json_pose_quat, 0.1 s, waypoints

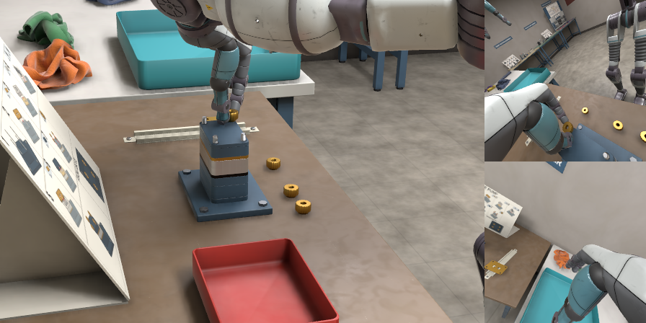R 545 -430 444, 0 0 -100, 100 0 0, 119, tips 21 -14 152, 30 130 154, 6 130 155. L 692 112 133, 0 1 -100, 46 89 0, 8, tips 21 -36 153, 24 -76 154, 9 -53 88. Camera 837 1342 585, -12 -91 -40, -99 13 1
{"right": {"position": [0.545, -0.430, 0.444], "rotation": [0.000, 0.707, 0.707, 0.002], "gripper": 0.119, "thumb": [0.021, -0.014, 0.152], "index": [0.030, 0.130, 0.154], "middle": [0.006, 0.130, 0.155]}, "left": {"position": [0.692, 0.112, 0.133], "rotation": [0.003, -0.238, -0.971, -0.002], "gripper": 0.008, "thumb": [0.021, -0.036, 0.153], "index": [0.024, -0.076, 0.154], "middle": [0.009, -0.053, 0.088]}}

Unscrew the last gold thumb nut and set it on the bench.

{"right": {"position": [0.544, -0.429, 0.444], "rotation": [0.000, 0.707, 0.707, 0.000]}, "left": {"position": [0.692, 0.114, 0.134], "rotation": [-0.003, 0.045, -0.999, -0.001], "gripper": 0.000, "thumb": [0.023, -0.047, 0.150], "index": [0.026, -0.065, 0.151], "middle": [0.009, -0.054, 0.083]}}
